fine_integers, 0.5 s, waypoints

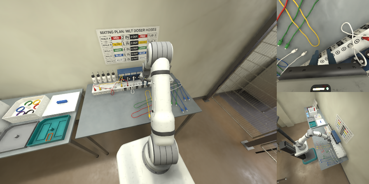R 650 -144 114, 15 -3 -99, 58 81 6, 28. Base. Head -17 47. Camera 0 127 747, 65 -20 -73, -29 -96 0
65017,-14414,11433,9201,28467,217,2757,0,0,0,-2987,8206

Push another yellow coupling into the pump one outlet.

65356,-16298,6283,10542,29487,-63,2757,-3,0,-2,-2985,8177
